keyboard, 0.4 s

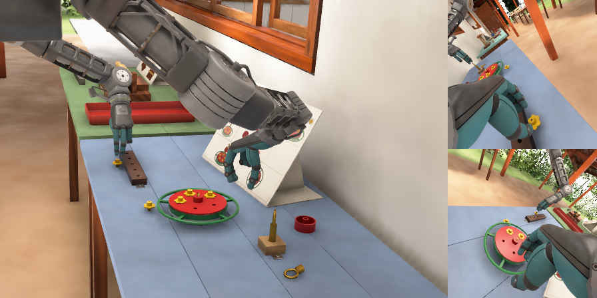R 75 504 1259, -2 100 3, -75 -3 66, 40, tips 15 19 125, 24 74 125, 7 74 125, -10 40 66. L -291 581 1648, 1 100 -4, -32 4 95, 31, tips 15 -24 125, 23 -70 125, 7 -69 126, -10 -40 66. Base. Camera 640, 2 32 95, 100 -6 0

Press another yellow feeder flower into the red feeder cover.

L> a3 f22 s1 x18 thumb 0 -6 0 index 0 7 0 middle 0 8 0
